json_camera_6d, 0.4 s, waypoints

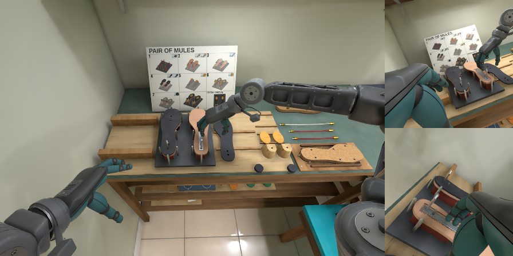R 81 17 685, -2 63 78, -100 -2 -1, 67, tips 15 6 124, 24 87 126, 6 88 126, -10 40 66. L -166 149 416, 37 44 82, 2 87 -49, 96, tips 15 12 123, 21 -106 124, 4 -106 125, -13 -107 122. Head -46 50. Camera 1522, 0 -64 -77
{"right": {"position": [0.081, 0.017, 0.685], "rotation": [-0.012, 0.775, -0.631, -1.000, -0.025, -0.012], "gripper": 0.067, "thumb": [0.015, 0.006, 0.124], "index": [0.024, 0.087, 0.126], "middle": [0.006, 0.088, 0.126], "ring": [-0.010, 0.040, 0.066]}, "left": {"position": [-0.166, 0.149, 0.416], "rotation": [0.928, -0.201, -0.313, 0.025, 0.873, -0.486], "gripper": 0.096, "thumb": [0.015, 0.012, 0.123], "index": [0.021, -0.106, 0.124], "middle": [0.004, -0.106, 0.125], "ring": [-0.013, -0.107, 0.122]}, "head": [-0.810, 0.877]}

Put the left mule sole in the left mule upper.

{"right": {"position": [0.145, 0.036, 0.708], "rotation": [-0.053, 0.767, -0.640, -0.998, -0.053, 0.019], "gripper": 0.067, "thumb": [0.015, 0.005, 0.124], "index": [0.024, 0.087, 0.126], "middle": [0.007, 0.088, 0.126], "ring": [-0.010, 0.040, 0.065]}, "left": {"position": [-0.165, 0.149, 0.416], "rotation": [0.929, -0.201, -0.312, 0.025, 0.873, -0.487], "gripper": 0.096, "thumb": [0.015, 0.012, 0.123], "index": [0.021, -0.106, 0.124], "middle": [0.004, -0.106, 0.125], "ring": [-0.013, -0.107, 0.122]}, "head": [-0.808, 0.878]}
